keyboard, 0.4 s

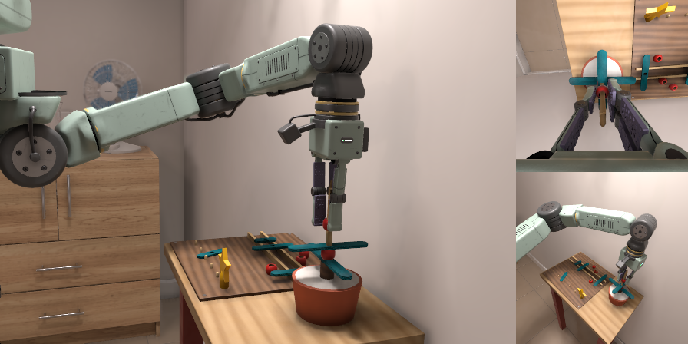R 115 202 748, 0 100 0, -24 0 97, 20. Base. Camera 353, 0 18 98, 100 -3 0

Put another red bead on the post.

> f20 z14
